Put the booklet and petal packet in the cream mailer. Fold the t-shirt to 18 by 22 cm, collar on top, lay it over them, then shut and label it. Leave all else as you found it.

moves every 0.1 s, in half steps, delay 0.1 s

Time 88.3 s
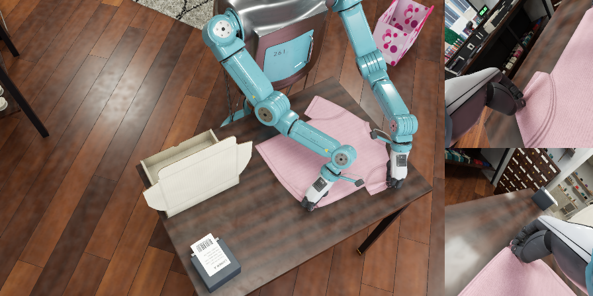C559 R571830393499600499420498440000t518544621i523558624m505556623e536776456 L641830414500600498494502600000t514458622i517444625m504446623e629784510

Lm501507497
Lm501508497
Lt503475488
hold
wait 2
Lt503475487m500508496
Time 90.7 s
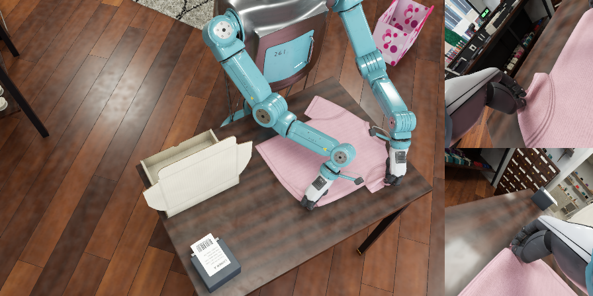C559 R571829393501600496420498440000t516545621i523557624m504555623e534779457 L640828417502600496494504600000t515457622i524447624m505447624e630787513

R494486508493500496500m500493497e477520500 L490470517493500496500
R494484510493500496500t502521489i497482492e475520501 L487470522493500496500
R493484512493500496500e475520501 L488466524493500496500
R493482512490500494500t503521489e473520501 L485466529490500494500
R492482515490500494500i495484493m501493497e471520502 L484466531490500494500
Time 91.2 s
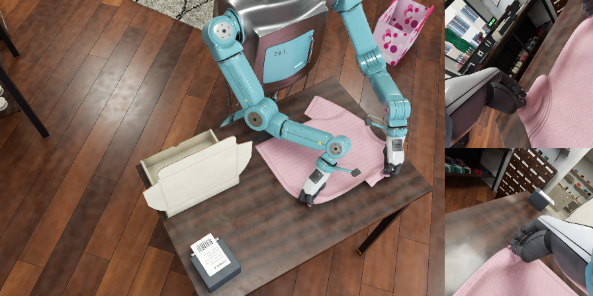C559 R569825396505599489420498440000t516545621i525554624m504555623e527784457 L637819422506599488494512599000t515457622i524447624m505447624e633790520

R490484517490500494500t503522489 L483468536490500494500
R491486519490500494500m501492497 L481470536490500494500
R488486518488500495500 L478474541490500494500
R489488520488500495500i496483493 L477476544488500495500
R487492522488502495500i496483492 L475482546488500495500
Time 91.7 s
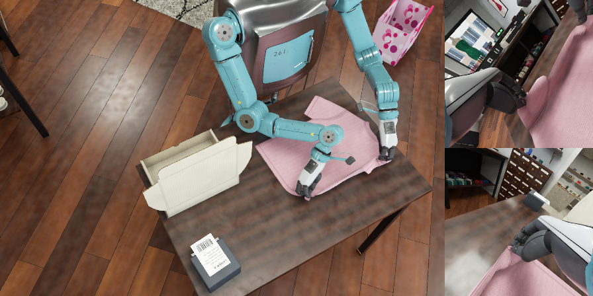C559 R567820400511597479420496440000t516546621i524554624m504555624e520790458 L632811431511597478495522597000t515457622i524447624m505447624e633796531

R487492522488502493500t503523488m500491496 L475488546488500493500
R489496520488500493500i496483492 L475496546490500492500
R487500520488500495500m501491496 L475502546490500492500
R487504522490500494500 L475508546488500495500
R489504522490500492500i498482491 L477514544488500495500
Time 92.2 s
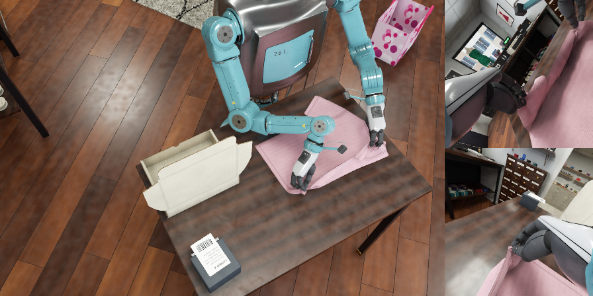C559 R564819405516594468419494441000t514545622i521554625m504554624e513796463 L626809443517593468497533594000t515457622i524448624m505447624e631802544

R489506520488500495500 L478520541490500492500
R490510517488500495500 L478524539490500492500
R490514517490500494500t504524488 L479526537490500494500
R490514515490500494500 L482528534490500494500
R494512514490500494500e478510510 L486530531490500494500
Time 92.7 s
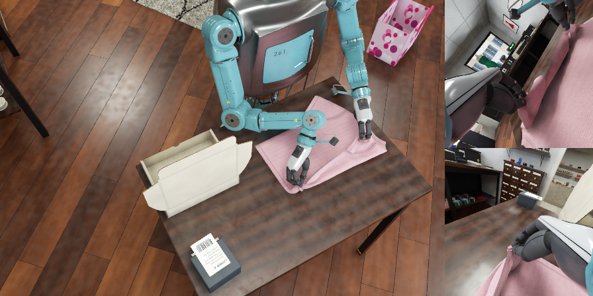C559 R561821410521589459419493442000t515545622i522554625m504554624e507801468 L620814454522588459499542591000t515457622i524448624m505447624e626806561

R495512514490500494500i498481491 L486530526490500494500
R494514510491500496500 L487530522491500496500
R494516508493500496500 L489530520493500496500
R494512508493500496500 L492526517493500496500
R496512507495500497500 L494524514493500498500
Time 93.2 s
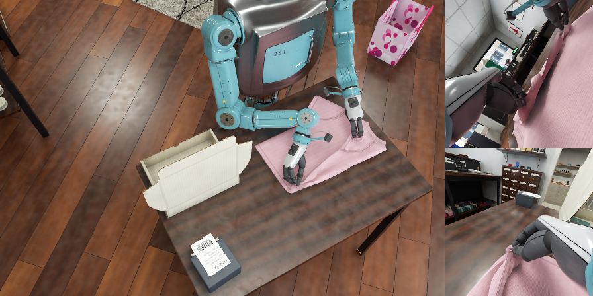C559 R560824413525584452419492443000t514545622i521555625m504555624e501803471 L617822460526584452501550587000t515457622i524448624m505447624e619807573

R497510505495500497500 L495522512495500497500
R497510505495502497500 L496520507495500497500
L497512505
L499504502
hold
